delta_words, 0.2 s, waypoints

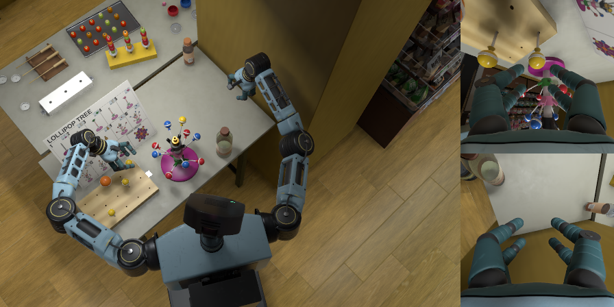R 74 1625 918, -25 96 11, -56 -24 79, 40, tips 18 -28 131, 19 28 131, -19 27 131, -19 -28 131. L -345 1769 681, 60 80 -3, 4 0 100, 37, tips 19 26 131, 19 -27 131, -19 -27 131, -19 26 131. Base. Camera 1897, 2 93 37, 100 -3 0

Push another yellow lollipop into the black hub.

R right 1 tipaway 0 open 1t500499499m500500500r500500500 L right 6 down 18 tipaway 0 close 30t500492499i500509499m500511498r500489498 B500500500
